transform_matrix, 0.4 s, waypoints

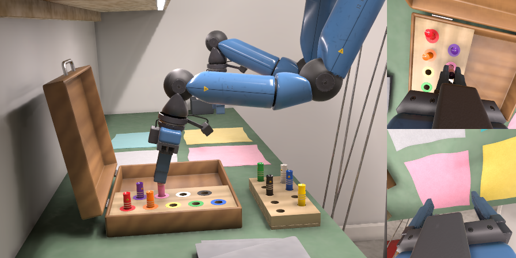R 398 -340 161, 0 0 -100, 1 -100 0, 94. L 602 165 95, 26 0 -97, 0 -100 0, 16. Base. Camera 583 1243 449, -6 -97 -22, -100 7 -4
right matrix: 1.000 0.007 0.002 0.398 0.007 -1.000 -0.002 -0.340 0.002 0.002 -1.000 0.161; gripper: 0.094
left matrix: 0.967 0.002 0.257 0.602 0.001 -1.000 0.002 0.165 0.257 -0.001 -0.967 0.095; gripper: 0.016
base: 0.000 0.000 0.000

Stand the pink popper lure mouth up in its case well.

left matrix: 0.966 0.002 0.258 0.602 0.001 -1.000 0.002 0.165 0.258 -0.001 -0.966 0.075; gripper: 0.012
